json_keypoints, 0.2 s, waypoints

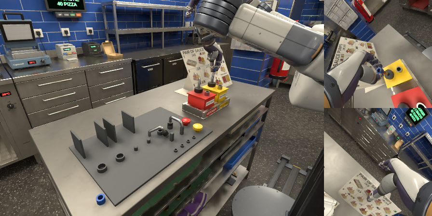R 623 -125 445, 0 0 -100, 100 0 0, 96, tips 15 -12 123, 21 106 124, 4 106 125, -13 107 122, -28 104 102. L 470 -37 201, 0 0 -100, 19 98 0, 14, tips 16 -32 124, 24 -60 125, 7 -60 126, -10 -43 56, -22 -42 51. Base. Camera 199 843 421, 50 -74 -45, -83 -56 0
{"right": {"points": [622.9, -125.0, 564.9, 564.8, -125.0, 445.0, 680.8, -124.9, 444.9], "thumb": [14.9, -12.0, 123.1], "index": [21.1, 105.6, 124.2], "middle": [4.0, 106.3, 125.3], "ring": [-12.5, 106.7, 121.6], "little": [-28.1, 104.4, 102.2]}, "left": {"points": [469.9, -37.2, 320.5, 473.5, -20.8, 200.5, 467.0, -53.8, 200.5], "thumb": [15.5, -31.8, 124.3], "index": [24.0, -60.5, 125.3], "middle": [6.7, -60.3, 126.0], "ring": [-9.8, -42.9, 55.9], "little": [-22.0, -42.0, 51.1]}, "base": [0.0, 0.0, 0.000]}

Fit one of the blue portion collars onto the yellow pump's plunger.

{"right": {"points": [622.8, -124.9, 565.0, 564.7, -124.9, 445.0, 680.7, -124.9, 445.0]}, "left": {"points": [469.1, -35.5, 316.7, 471.5, -26.2, 196.6, 467.7, -45.9, 196.7], "thumb": [15.5, -42.6, 121.3], "index": [23.1, -56.9, 124.0], "middle": [6.3, -53.4, 123.0], "ring": [-9.9, -43.2, 56.4], "little": [-21.5, -41.5, 51.6]}}
